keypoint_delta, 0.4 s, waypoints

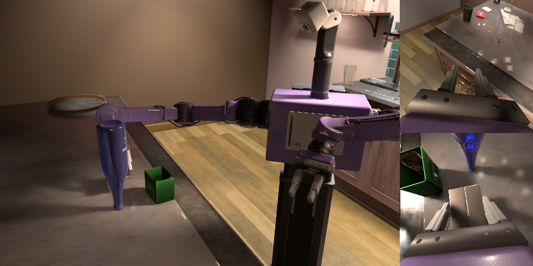R -290 593 1137, 23 81 -54, -92 -1 -40, 74. L 267 493 811, -48 57 -66, -81 0 59, 40. Camera 663, 0 37 93, 100 0 0

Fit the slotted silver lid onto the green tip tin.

R581440490489499503528500509 L500500500501500500501500500
